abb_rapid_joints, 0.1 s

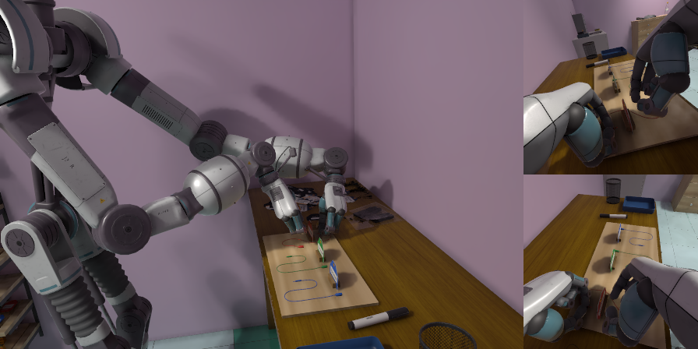R joints 31 -1 -44 87 -12 -99 137, 648 92 51, 40 35 -85, 9 -94 -34, 6, tips 24 40 134, 27 77 135, 9 55 93. L joints 50 12 -25 44 70 -85 -65, 713 110 8, -34 -13 -93, -27 96 -4, 0, tips 24 -48 133, 28 -65 136, 9 -56 81. Torso joints 563. Base. Camera 622 -949 535, -8 96 -28, 100 6 -8
T_ROB_R: MoveAbsJ [31.0,-0.7,-43.8,87.3,-12.3,-99.4,136.7], vmax, fine, tool0;
T_ROB_R: g_MoveTo 5.6;
T_ROB_R: Set_thumb [23.8,39.7,133.6];
T_ROB_R: Set_index [26.7,76.8,134.8];
T_ROB_R: Set_middle [8.7,54.6,93.0];
T_ROB_L: MoveAbsJ [50.0,12.4,-25.2,44.3,69.9,-85.0,-65.0], vmax, fine, tool0;
T_ROB_L: g_MoveTo 0.0;
T_ROB_L: Set_thumb [24.2,-48.4,133.4];
T_ROB_L: Set_index [28.0,-64.9,135.7];
T_ROB_L: Set_middle [8.7,-55.6,80.7];
Set_torso [563.5];
Set_base [0.0,0.0,0.0];

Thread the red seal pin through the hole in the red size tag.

T_ROB_R: g_MoveTo 5.7;
T_ROB_R: Set_thumb [23.9,39.9,133.4];
T_ROB_R: Set_index [26.8,76.4,134.9];
T_ROB_R: Set_middle [8.7,54.7,93.1];
T_ROB_L: MoveAbsJ [49.6,12.5,-25.1,44.8,70.0,-85.0,-64.8], vmax, fine, tool0;
T_ROB_L: Set_thumb [24.4,-51.4,132.2];
T_ROB_L: Set_index [28.9,-60.4,133.2];
T_ROB_L: Set_middle [8.7,-55.6,81.6];
Set_base [0.0,-0.2,0.0];
